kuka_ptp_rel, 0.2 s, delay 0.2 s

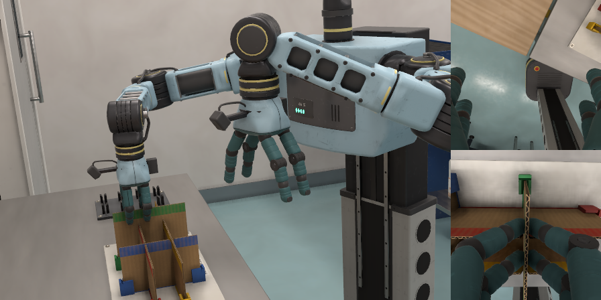R joints 77 49 -81 103 -99 93 -14, 474 -201 122, -1 -2 -100, -39 -92 2, 0, tips 19 -6 131, 19 7 131, -19 6 130, -19 -7 129. L joints 88 47 -63 98 -88 115 -39, 474 222 294, 0 0 -100, 0 -100 0, 112, tips 19 66 131, 19 -66 131, -19 -66 131, -19 66 131. Torso joints 741. Base. Camera 1075 920 607, -58 -77 -27, -78 62 -7

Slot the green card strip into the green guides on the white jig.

R: PTP_REL {A1 -0.93, A2 0.02, A3 -0.49, A4 -0.30, A5 -0.84, A6 -1.09, A7 -0.19}
